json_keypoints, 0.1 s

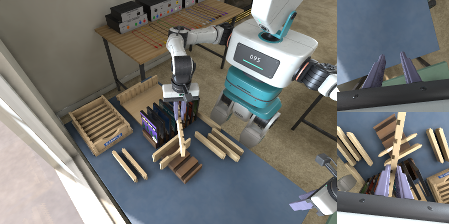R 545 -67 1061, 1 0 -100, 79 -62 0, 13. L 478 437 1008, -3 -13 -99, -98 22 0, 38. Base. Camera 917 279 1693, -43 -48 -77, -74 68 -1
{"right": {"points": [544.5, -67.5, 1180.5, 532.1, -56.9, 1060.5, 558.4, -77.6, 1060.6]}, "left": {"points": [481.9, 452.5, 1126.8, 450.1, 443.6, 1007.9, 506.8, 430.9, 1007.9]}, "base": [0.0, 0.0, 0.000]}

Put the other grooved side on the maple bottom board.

{"right": {"points": [535.8, -86.5, 1180.5, 527.7, -82.2, 1060.5, 545.1, -92.0, 1060.6]}, "left": {"points": [481.9, 452.5, 1127.1, 450.1, 443.6, 1008.1, 506.9, 431.0, 1008.1]}, "base": [0.1, 0.0, 0.000]}
